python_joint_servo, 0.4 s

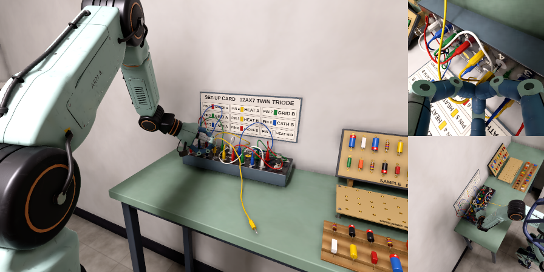R joints -33 40 100 -91 60 28, 568 149 101, 68 -54 -50, 41 84 -36, 0, tips 0 -7 133, 7 3 129, -5 7 134. Torso joints 231. Base. Camera -66 -344 428, 71 61 -34, 64 -76 -3
arm.servo_j([-0.580, 0.691, 1.749, -1.583, 1.048, 0.493])
arm.gripper.move(0.000)
arm.move_thumb(0.000, -0.007, 0.133)
arm.move_index(0.007, 0.003, 0.129)
arm.move_middle(-0.005, 0.007, 0.134)
torso.move(0.231)
base.move(0.000, 0.000, 0.000)

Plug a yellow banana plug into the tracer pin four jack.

arm.servo_j([-0.572, 0.708, 1.733, -1.591, 1.041, 0.494])
arm.move_thumb(0.000, 0.000, 0.127)
arm.move_index(0.002, 0.001, 0.126)
arm.move_middle(0.005, -0.003, 0.124)
